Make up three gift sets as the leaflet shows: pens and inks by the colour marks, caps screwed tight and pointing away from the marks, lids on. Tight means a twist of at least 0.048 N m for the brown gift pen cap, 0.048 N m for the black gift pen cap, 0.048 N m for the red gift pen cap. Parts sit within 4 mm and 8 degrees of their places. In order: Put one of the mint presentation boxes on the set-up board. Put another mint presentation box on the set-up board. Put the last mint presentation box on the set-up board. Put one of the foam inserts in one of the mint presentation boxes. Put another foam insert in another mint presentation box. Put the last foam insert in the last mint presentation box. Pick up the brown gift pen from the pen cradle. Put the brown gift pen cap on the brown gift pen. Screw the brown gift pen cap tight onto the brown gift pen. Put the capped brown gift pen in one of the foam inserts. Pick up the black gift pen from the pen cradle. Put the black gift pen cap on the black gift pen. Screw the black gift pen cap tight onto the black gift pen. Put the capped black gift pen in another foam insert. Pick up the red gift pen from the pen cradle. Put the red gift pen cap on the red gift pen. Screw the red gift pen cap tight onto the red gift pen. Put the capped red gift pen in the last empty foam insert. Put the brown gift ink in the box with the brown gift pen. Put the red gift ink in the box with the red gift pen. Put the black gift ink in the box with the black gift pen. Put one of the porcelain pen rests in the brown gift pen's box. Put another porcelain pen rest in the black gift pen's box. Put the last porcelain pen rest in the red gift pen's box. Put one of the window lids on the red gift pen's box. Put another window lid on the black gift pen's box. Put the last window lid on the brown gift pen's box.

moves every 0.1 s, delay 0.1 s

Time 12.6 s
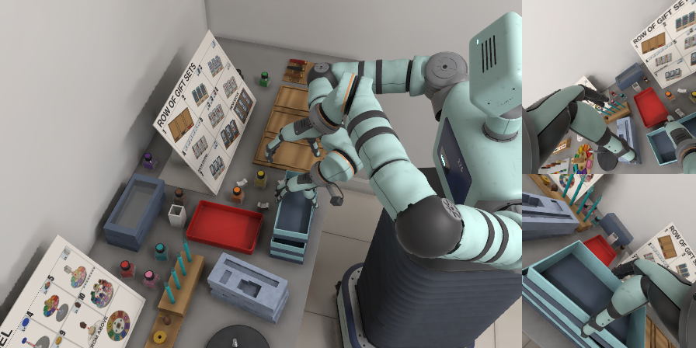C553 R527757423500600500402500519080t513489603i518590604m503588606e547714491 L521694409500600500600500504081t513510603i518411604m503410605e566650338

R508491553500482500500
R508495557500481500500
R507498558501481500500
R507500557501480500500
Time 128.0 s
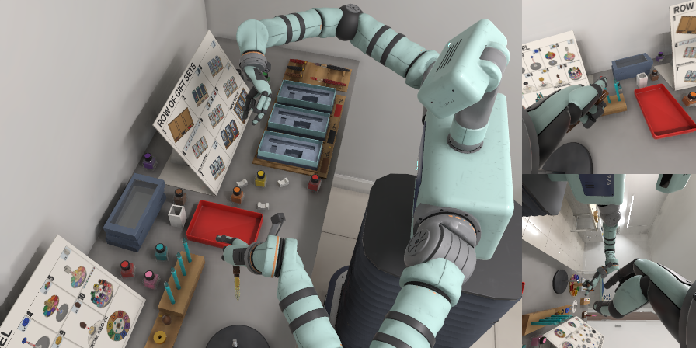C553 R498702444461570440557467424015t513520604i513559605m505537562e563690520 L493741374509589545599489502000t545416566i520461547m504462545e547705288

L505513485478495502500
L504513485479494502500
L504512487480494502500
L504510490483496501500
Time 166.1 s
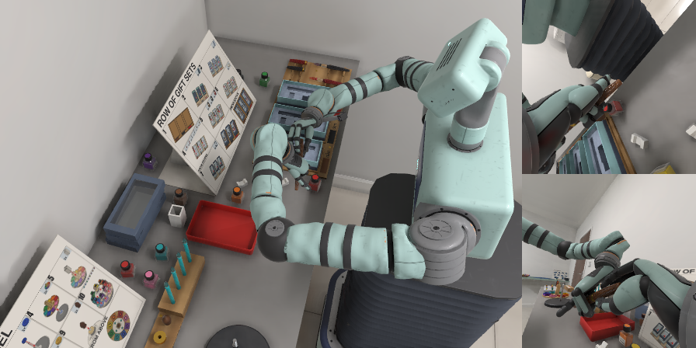C553 R530749457488542410432431477013t513526605i520552605m506552605e616741531 L526765448486595528402484507000t554419566i519463548m505463544e514714368

Rt500500499i500496500m500496500
Rt501507498i499498499m500499499
Rt502514495i499495498m499497498
R501498499500501499500t502520493i498492497m499494497
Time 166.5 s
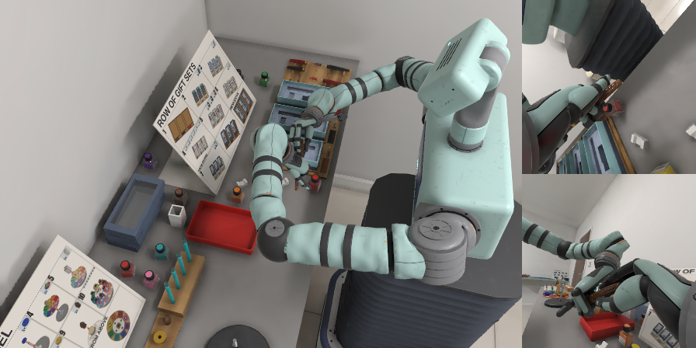C553 R530749457488542410432431477008t513528604i520550605m506548605e616741531 L526765448486595528402484507000t554419566i519463548m505463544e514714368

R501498499499504492500t502518493i498491497
R501498498498507485500i498489496m500494497
R501498498498510479500
R501498499497512474500i498488495m500497499
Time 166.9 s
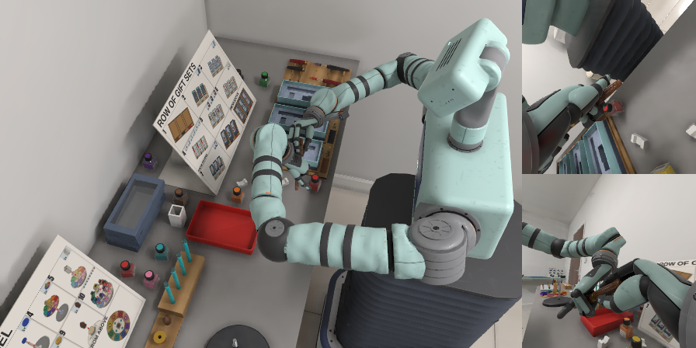C553 R530749457488542410420442484003t512531603i520551606m505544603e617735534 L526765448486595528402484507000t554419567i519463548m505463544e514714368

R500499498497512473500i498487495m500499500
R500499498497512473500
R501498498497513473500t506514495i497490496m500501500
R501498498497513473500t507515494i496489496m500499500
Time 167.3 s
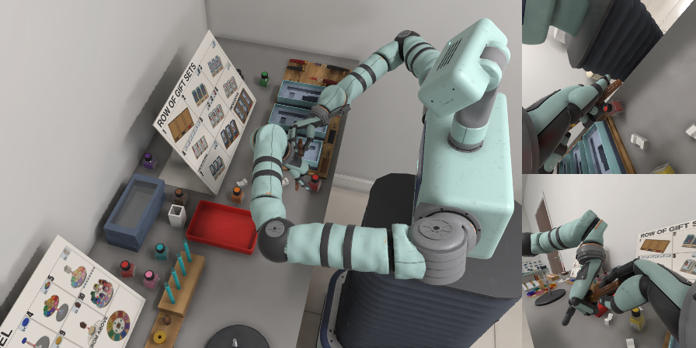C553 R530749457488542410402480503001t509532603i522549605m505544602e612716541 L526765448487595529402484507000t554419567i519463548m505463544e514714368

R500498499497513472500m500499500e478457503
R501498499497513472500t508514495m500497499
R502498498498512472500t505513496i499494498 Lt499500500
R501498498498512473500t502506498i500499500m500497499 Lt498499500
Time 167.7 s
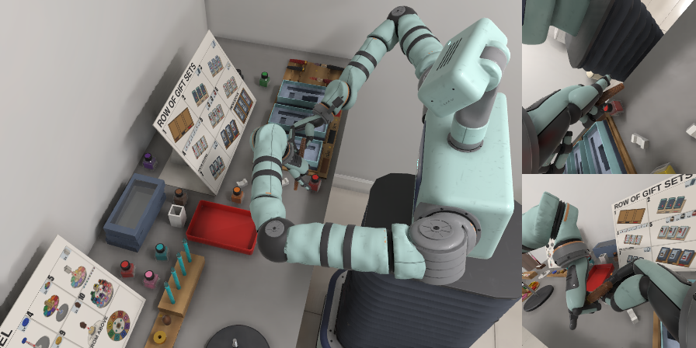C553 R530749457488541410404517521000t512539601i518543603m505545603e606703542 L526765448487595529402484507000t554419567i519463548m505463544e514714368

R500498499498511477500t502508497i500497499m500496498 Lt497499500
R501498498498508481500t503510496i500495499m500494498 Lt496498499
R501498498499504489500i499495498e489484496
Rt503509496i499495498 Lt497499499
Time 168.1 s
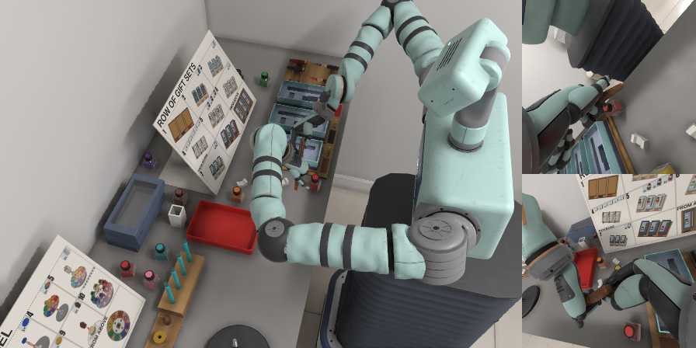C553 R530749457487541410420550534000t512540601i519544604m505545604e599692540 L526765448487595529402484507000t551418567i519463548m505463543e514714368

Rt501491503i501503501m500502501 Lt497499499
Rt501490503
Rt501489504 Lt498499500
R502498501t502492503
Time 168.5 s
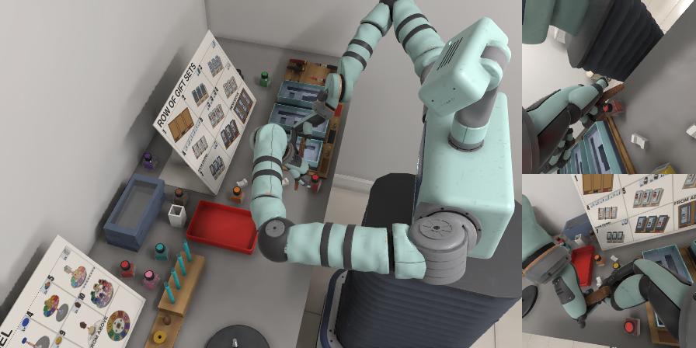C553 R530749457488542410422552535000t512535603i520546605m505545605e598690540 L526765448487595529402484507000t547417565i519463548m505463543e514714368

R504498505t502494502
R505496510t503496501
R504496509
Rt502500500
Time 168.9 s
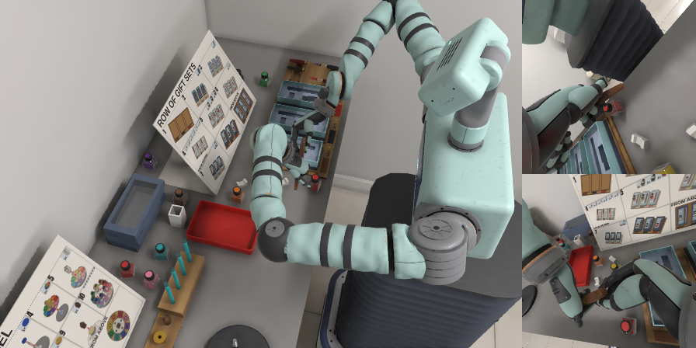C553 R532748461488542410422552535006t513527606i520547605m505546605e602687540 L526765448486595528402484507000t546416566i519463547m505463544e514714368

Rt502502499
hold
R501498502t501503499
R503496506t500503499
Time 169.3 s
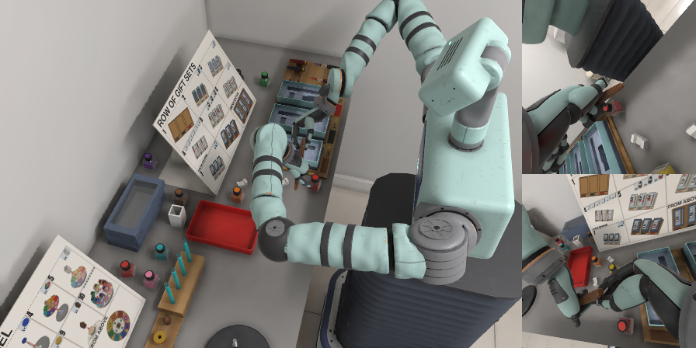C553 R532748461488542410422552535005t514529605i520547605m505546605e602686540 L526765448486595528402484507000t546416566i519463547m505463544e514714368

R503492511498500501500t500503500 L501498499501500500500
R503487515496500503500t499502500 L501497500502500499500
R501483512491501506500 L500496502504500497500
R498480504484502510500 L499494504506500495500
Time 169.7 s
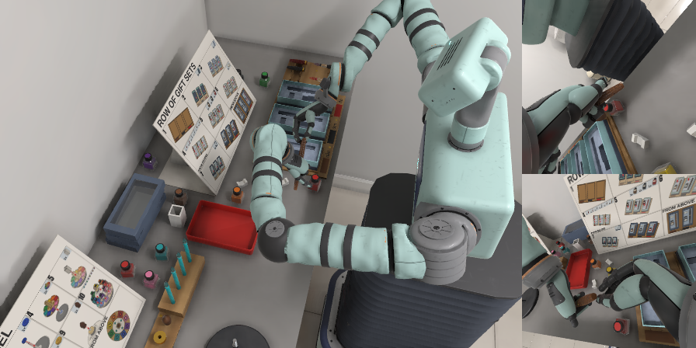C553 R533744467486537408420551532002t513532605i520547605m505546605e609682540 L526764449488595530401485507000t546416566i519463547m505463544e514715368

R497480497480501512500 L498493505507500494500
R496481494480501512500 L498493506507499493500
R495480493479502512500e508536504 L499494506508499493500
R495478493476503514500 L499493506509500493500
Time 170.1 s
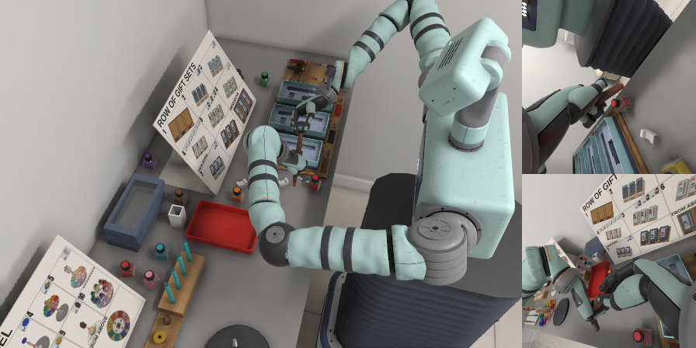C553 R531736466481511402414545522002t513532605i520547605m505546605e614691542 L525762451495592538400493506000t546416566i519463547m505463544e515717367

R494476491475503515500 L499492507509500493500
R493476490474503515500 L499493507509500492500
R493476489474502515500 L498492507509500492500
R494477490475502515500 L498493507508499492500
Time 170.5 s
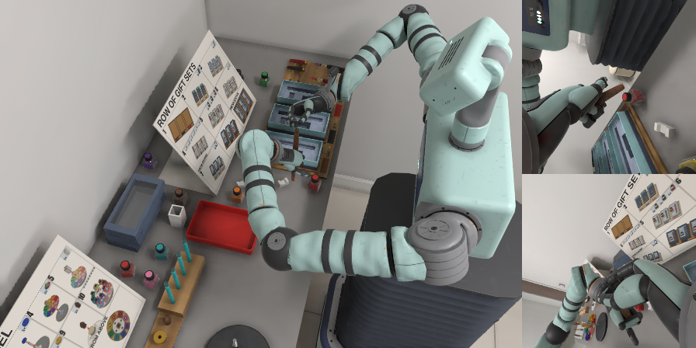C553 R528725464480472406406532511002t513532605i520547605m505546605e614707542 L525759455506586551400504505000t546416566i519463547m505463544e516722367

R495479490477502514500 L499494506508499493500
R496484492483502510500 L500495504506500495500
R498489494489501506500 L500495502504500497500
hold
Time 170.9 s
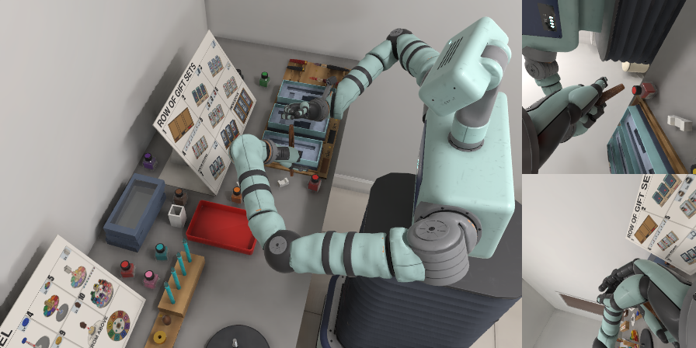C553 R525716461486441421401515506002t513532605i520547605m505546605e609723538 L524757459515579560401514506000t546416566i519463547m505463544e518725368

hold
hold
Rt504502500i501505502m500502501
Rt524512496i503525502m500511505
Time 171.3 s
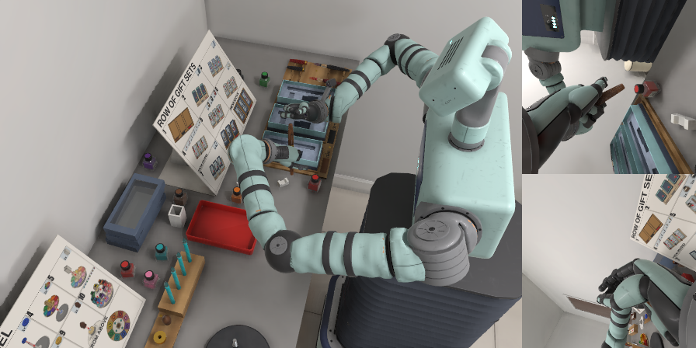C553 R525715460487437423401513506002t513532605i520547605m505546605e608726537 L524757459515578561401515506000t546416566i519463547m505463544e518726368

Rt538525485i505551493m501542504
Rt536537472i505561479m499568490
Rt516542464i501548476m498564480
Rt498534470i497527481
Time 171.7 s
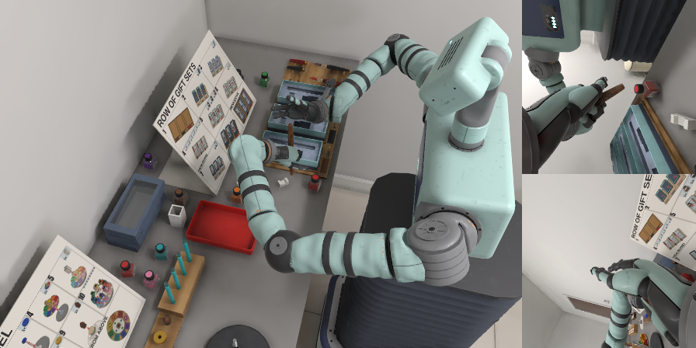C553 R525715460487437423401513506030t556566581i526609592m505609602e608726537 L524757459515578561401515506000t546416566i519463547m505463544e518726368

Rt492520482i496508493m499516488
Rt494509492i497498502m499506494
Rt498502499i498483510m500494504
Rt502497502i498465510m500471511
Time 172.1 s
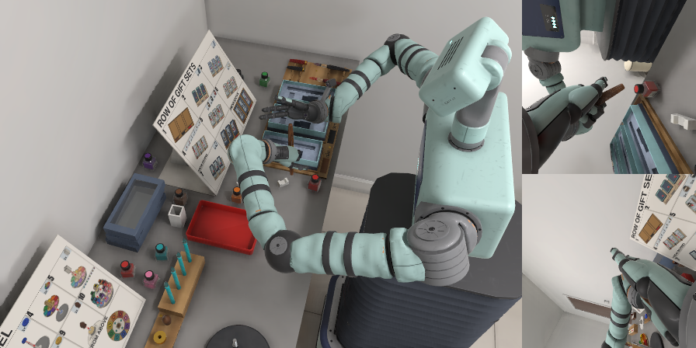C553 R525715460487437423401513506021t549586562i522616586m504625590e608726537 L524757459515578561401515506000t546416566i519463547m505463544e518726368

Rt501497503i498457501m500454507
Rt505496502i498467494m500456498
Rt505497501
hold
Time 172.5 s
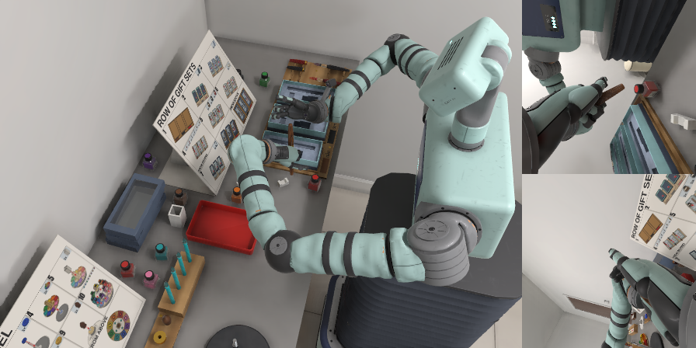C553 R525715460487437423401513506000t552583565i519570590m504577597e608726537 L524757459515578561401515506000t546416566i519463547m505463544e518726368

Rt501498502m500497498
Ri500498499m500497498
R501499497500501501500i500489494m500487493
R501501496500502502500
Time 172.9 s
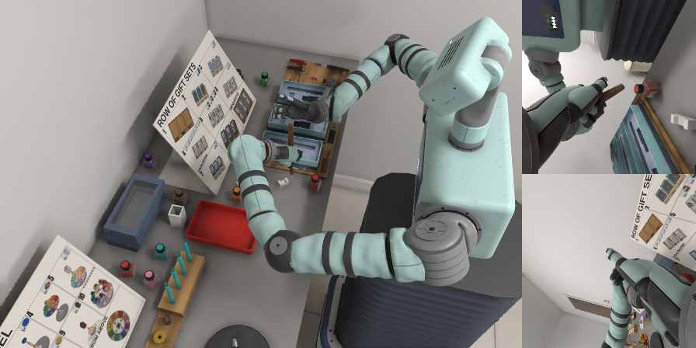C553 R525715460487437423401513506000t554581567i519567588m504570593e608726537 L524757459515578561401515506000t546416566i519463547m505463544e518726368

R502505494500502503500i500490494m500489493
R502510491i500491493m500491492
R502513489i500492492m500491491
R502514488501500500500i500498499m500498498
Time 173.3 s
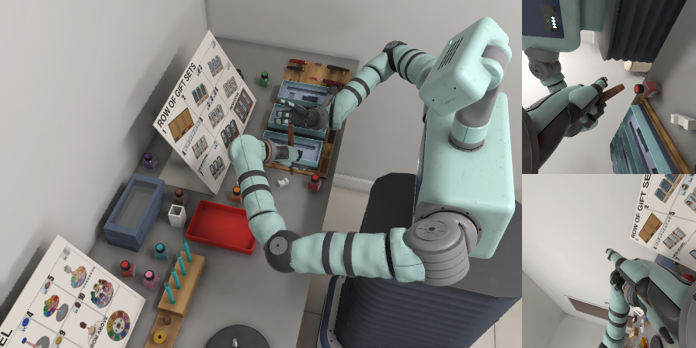C553 R525718458487437424401510508000t554581567i519553579m504555583e607730535 L524757459515578561401515506000t546416566i519463547m505463544e518726368

R502515488t499500500i500498498m500498498
R502514489t499501500i500498497m500498497
R501512490t498501499i500497497
R501511490i500497496m500496496
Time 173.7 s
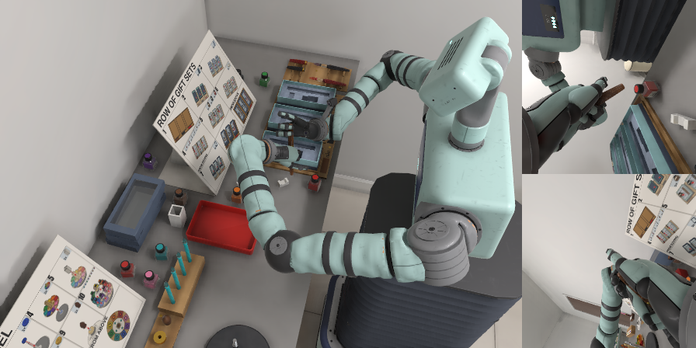C553 R526725453487437423401510508000t553581567i519549575m504551578e606736532 L524757459515578561401515506000t546416566i519463547m505463544e518726368

R501508493t500500499i500497496m500497496
R501503496t497501500i500497495m500497495
Rt496502499i500497495m500497495
R501499498i500498496m500497495
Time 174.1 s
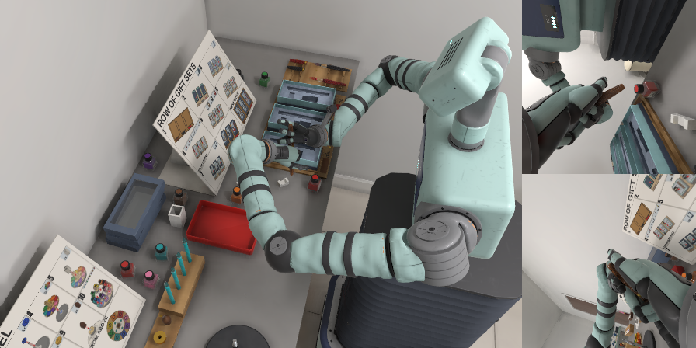C553 R526729451487437423401510508000t551582566i519546570m504547573e605740530 L524757459515578561401515506000t546416566i519463547m505463544e518726368

Rt496501499i500498496m500498495
R501499499i500498496m500498495
Ri500498496m500498495
Ri500499496m500499496
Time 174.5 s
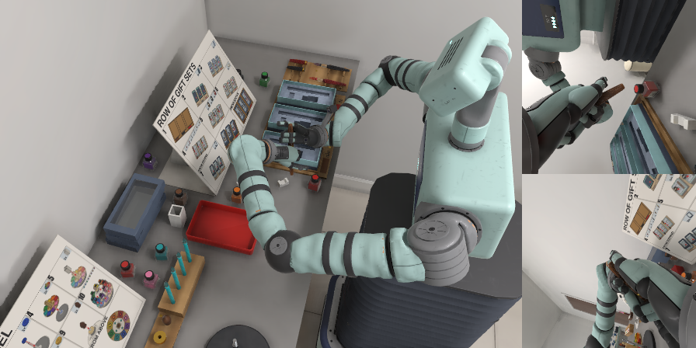C553 R526729451487437423401510508000t547584565i519543565m504544567e605740530 L524757459515578561401515506000t546416566i519463547m505463544e518726368

Rt502499501i500499496m500499496
Rt504498502m500499496
Rt506497502i500500497
Rt506497502i500500497m500500496
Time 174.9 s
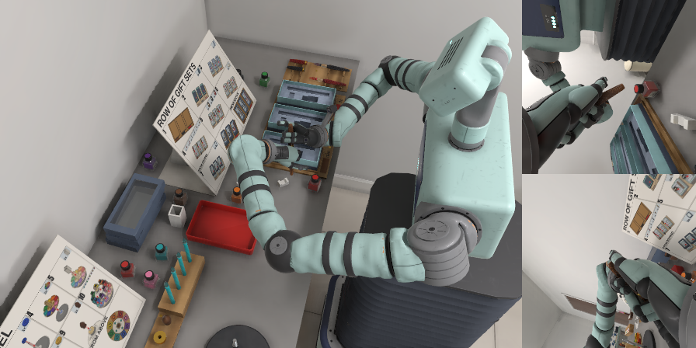C553 R526729451487437423401510508000t549583566i519541561m504542562e605740530 L524757459515578561401515506000t546416566i519463547m505463544e518726368

Ri500500496m500500496
R500498498i500500496m500500496
R499498498i500500496m500500496
R499498498i500500496m500500496
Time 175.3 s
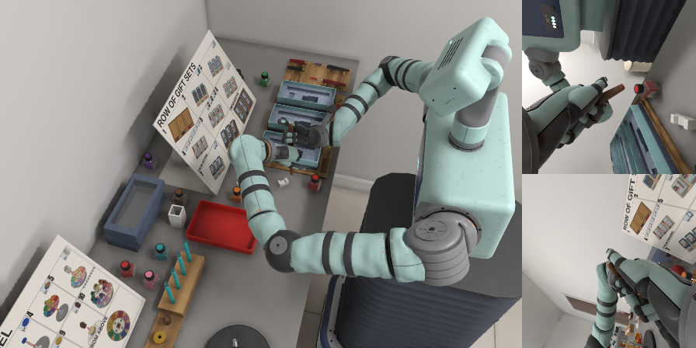C553 R526729451487437423401510508000t554581567i519541558m504541558e605740530 L524757459515578561401515506000t546416566i519463547m505463544e518726368

R499498498m500500496
R499498498i500500496m500500496
R499498498m500501496
Ri500500496m500501496
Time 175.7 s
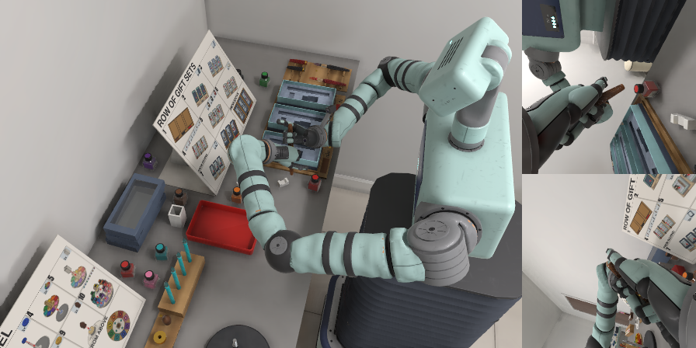C553 R525728450487437424401511508000t554581567i519540555m504540554e605740529 L524757459515578561401515506000t546416566i519463547m505463544e518726368

R500498498m500501496
R499497497i501501497m500501496
Ri501501497
R499498498i500501497m500501497
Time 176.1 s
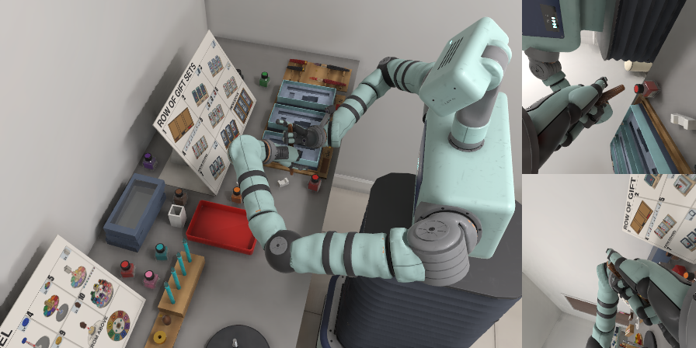C553 R524728450487437423401511508000t554581567i519539552m504539550e604740529 L524757459516578561401515506000t546416566i519463547m505463544e518726368

R499498498i500501497m500501497
R499498498i500501497m500501497
Ri500501497m500502497
Ri500501497m500502497
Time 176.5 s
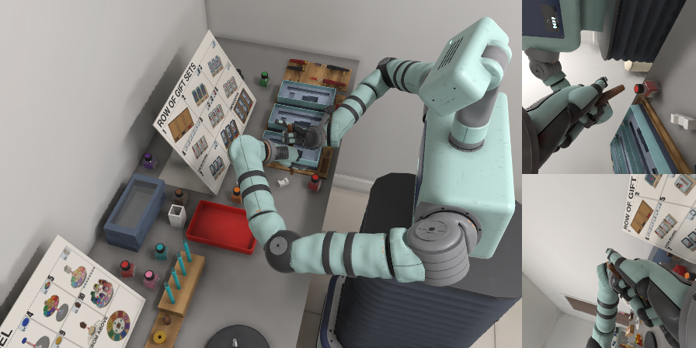C553 R524728449487437423401511508000t554581567i519538550m504538548e604741529 L524757459516578561401515506000t546416566i519462547m505463544e518726368

Ri500501497m500502497
hold
hold
R500498499501502500500m500502498 L499498498500493505500
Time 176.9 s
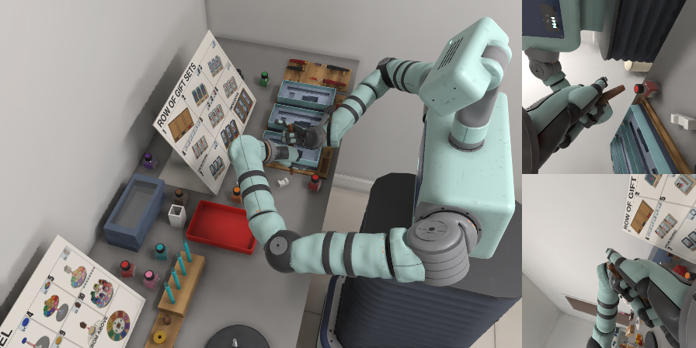C553 R524728449487437424401511508000t554581567i519537548m504537545e604741529 L524757459516578561401515506000t546416566i519462547m505463544e518726368

R499498499501504498500 L496498498499485510500
R499499498501505497500 L494498496498479513500
R499499498501506497500 L493497495498475516500
R498498499501506497500 L493496494499474517500
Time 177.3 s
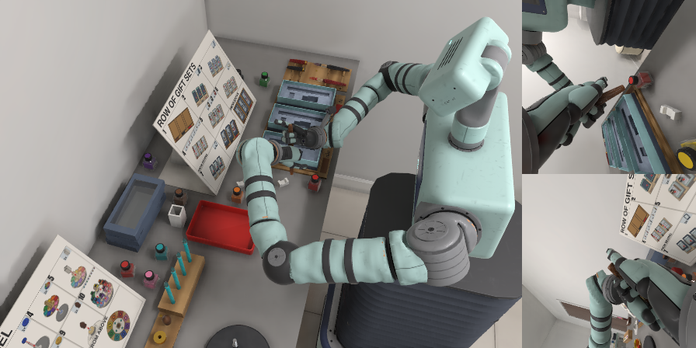C553 R523728449480438424402514514000t553581567i519537547m504537545e606743528 L521757459489579560402500482000t546416566i519462547m505463544e517726361

R498498499501506496500e505510495 L493496494499473517500
R498499499501507496500 L494496494498473517500
R499499500501507496500 L495495493499474518500
R499498500501507496500 L496494493499474518500
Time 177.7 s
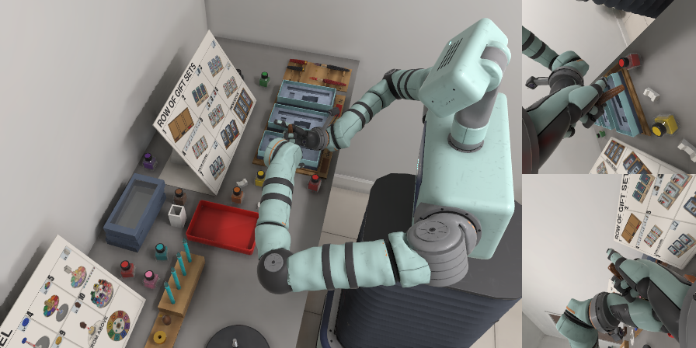C553 R521728449468440427405521524000t553581567i519537547m504537544e609748525 L516756456448572545420475446000t546416566i519462548m505463544e514720354

R499498499501506497500 L497494492499474517500
R499498499501505497500e501505495 L497494493499477515500
R499498499501504497500 L497494495500481512500
R499499499501503499500 L499496497500489507500
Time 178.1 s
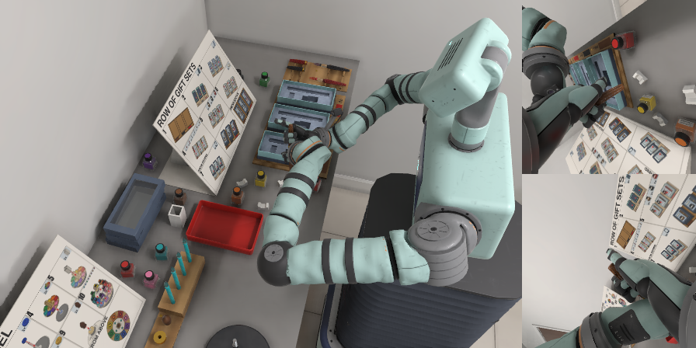C553 R520728450459442430409525532000t553581567i519537547m504537544e611752522 L514753453421558521451460423000t546416566i519462548m505463544e514719357

hold
L501498498
hold
Ri500502497m500502497
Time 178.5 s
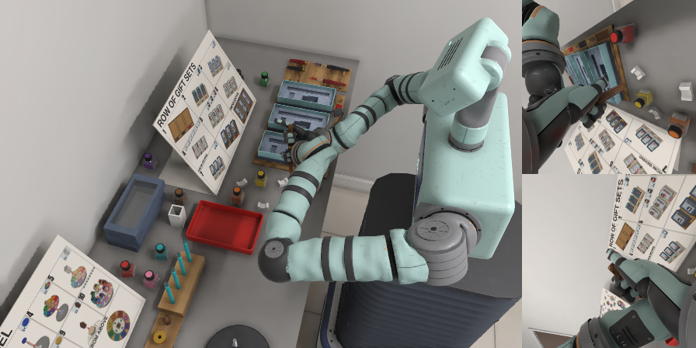C553 R520728450458443430409526534000t553581567i519537547m504537544e611752522 L513753452418554516457458420000t546416566i519462548m505463544e514719360

R501498499500500500500i500501501m500501502
Ri500503509m500502511
R501499499i500505515m500504518
Ri500506513m500506518
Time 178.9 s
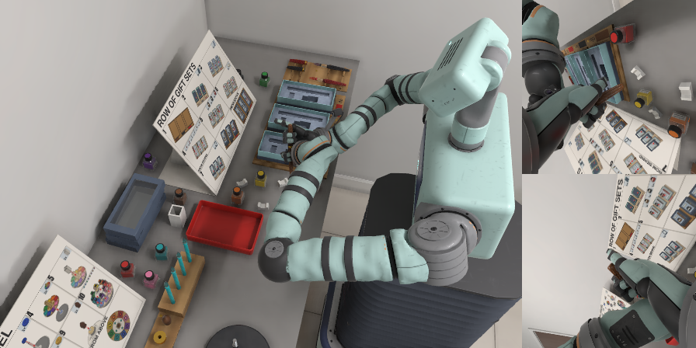C553 R520728450458442430409526534000t553581567i519537551m504537549e611752522 L513753452418554516457458420000t546416566i519462548m505463544e514719360

Ri500505509m500507514 L502498499500500501500
Ri500504505m500506508
Ri500504504 Lt502501500
Rt501499500m500500499 Lt504502501
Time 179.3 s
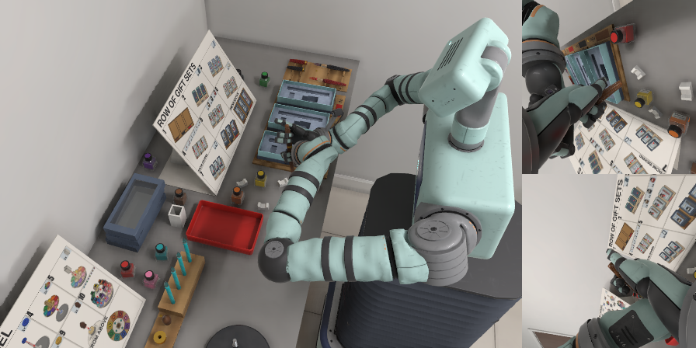C553 R520728450457442430410526534000t554581567i519543564m504544567e611752522 L513753452417554516457458420000t546416565i519462548m505463544e514719360

Lt506503501
Ri500501501m501500500 Lt507503501
Ri499500500m500500499
Rt500500501i500500499
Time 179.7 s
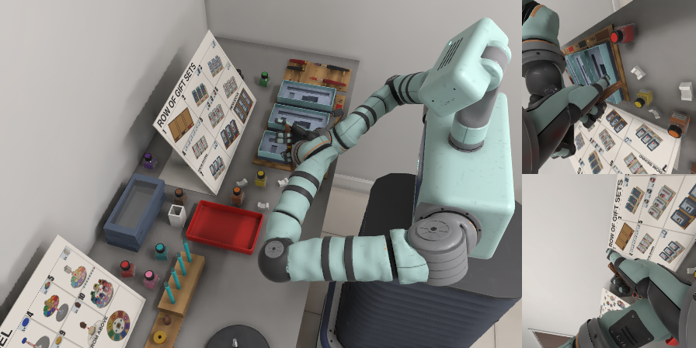C553 R520728450457442430410526534000t554580566i519544565m505544566e611752522 L513753452417554516457458420000t552418566i519462548m505463544e514719360

hold
R501498499i500500499m500500499
R502499499
R503499499i500501501m500501503
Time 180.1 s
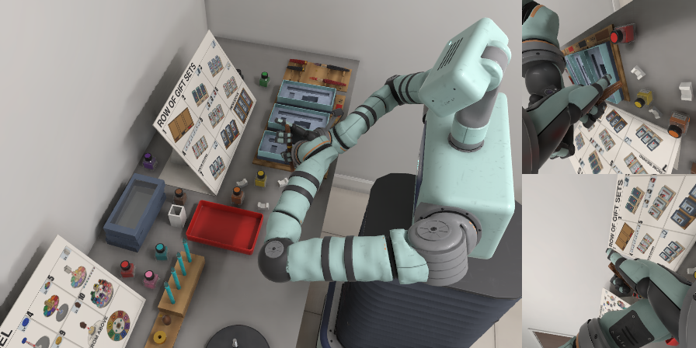C553 R520728450457442430410526534000t554581567i519543565m504544565e611752522 L513753452417554516457458420000t554419566i519462548m505463544e514720360

R503499500i500502502m500502505
R504499500i500503504m500503507
R504499499i500504505m500503506
R503499499i500504505m500503505 Lt499500500
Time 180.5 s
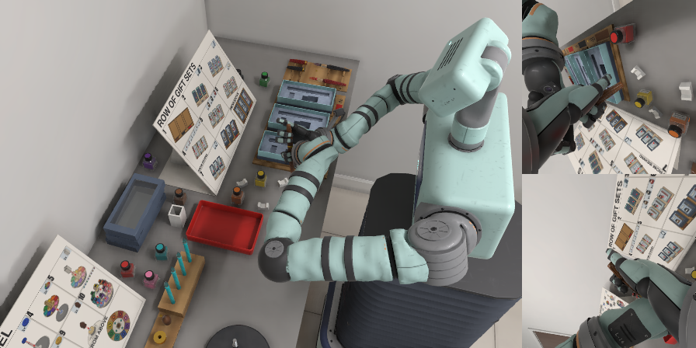C553 R521728450457443430410526534000t554581567i519545568m504546571e612752522 L513753452417554516457458420000t554419566i519462548m505463544e514719360

R503499500i500504505m500502504 Lt497499500
R504498500i500505506m500503505 Lt496498500
R503496501i500503504m500503504 Lt495498500
R502493503i500502503m500504505
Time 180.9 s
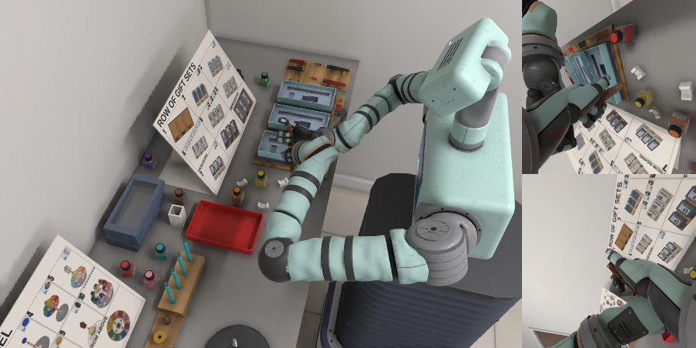C553 R522728451458443430409526534000t554581567i519551575m504549577e613752522 L513753452417554516457458420000t551418566i519463547m505463544e514719360

R501488506
R500484508i500501502m500503504 Lt497499499
R500479511
R499475514
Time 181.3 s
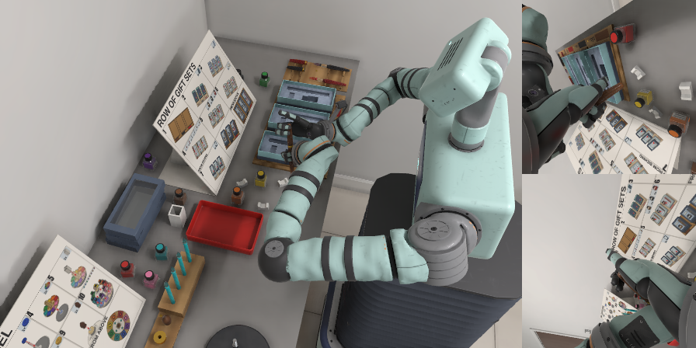C553 R522723454458443430409526534000t554581567i519552577m504553581e613748526 L513753452417554516457458420000t547417566i519463547m505463544e514719360

R500476513
R500481509 Lt499500500
R500489504
hold
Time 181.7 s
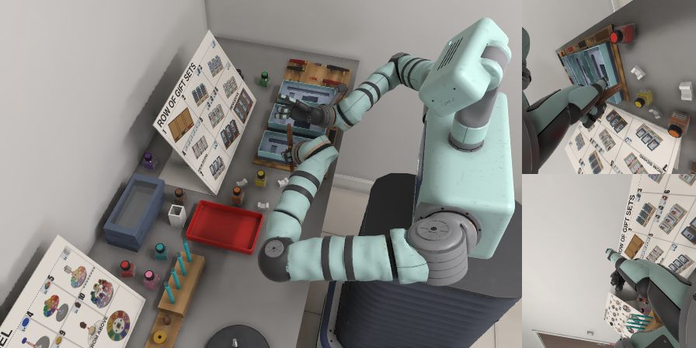C553 R522714460458443430409526534000t554581567i519552578m504554582e612738532 L513753452417554516458458420000t545416565i519463547m505463544e514719360

R501498499
hold
Ri500500501
Rt506492505i500502509m500501503
Rt510470519i500511522m500507511
Rt498444532i501527525m501520519
Rt467426532i501531516m501530518
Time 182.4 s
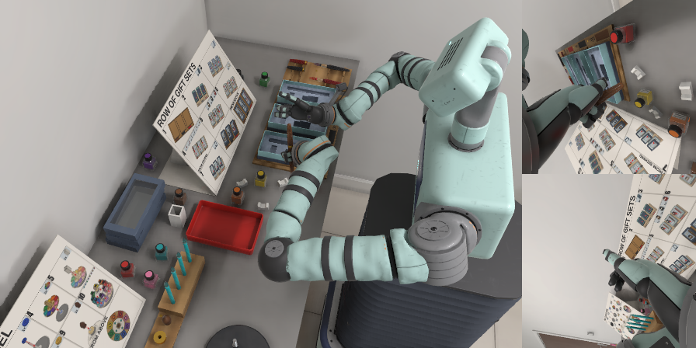C553 R522714460458442430409526534000t562565578i519559595m504557590e612738532 L513753452417554516458458420000t545416565i519463547m505463544e514719360

Rt452436519i501525504m501528511
Rt462459506
Rt476480498m500508501
Rt491491498
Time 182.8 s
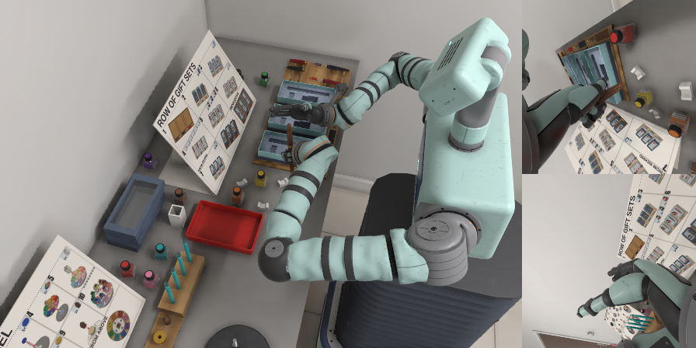C553 R522714460458442430409526534080t519495605i520589604m505588605e612738532 L513753452417554516458458420000t545416565i519463547m505463544e514719360

Rt495500500i500497501m500498500
R500499499503498499500t499508501i500490501m500492500 L500498499499499501500
R499500499506496498500t499511501i500485501m500488500 L500498498497498502500
R498502499511492497500t500512500i500487500m500488500 L501497497494497503500
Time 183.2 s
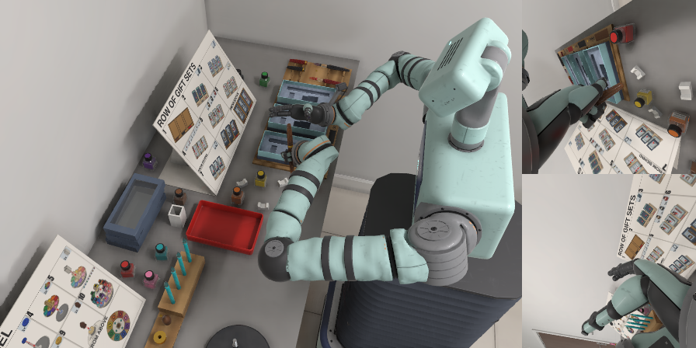C553 R522715460458444429409526533080t513493604i520585605m505586605e612737533 L513753452417553515458457420000t545416565i519463547m505463544e514719360

R497504498517487495500t500510500i500489500m500488500 L501495496492496505500
R497505498521484494500t500510500i500488500m500488500 L501494496491494507500e501493517
R496506499523484493500t500511500i500495500m500489500 L501494495490493507500
R495506498524483493500t500504500i500495500m500495500 L501494495489494507500
